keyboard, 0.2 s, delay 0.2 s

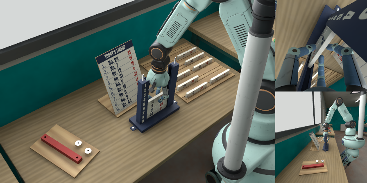R 109 922 941, 0 100 0, -65 0 76, 33, tips 0 -25 147, 22 12 147, -21 13 146. Base. Camera 1036, 2 69 72, 100 -3 0

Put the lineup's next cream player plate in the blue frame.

> d1 r13 s1 x1
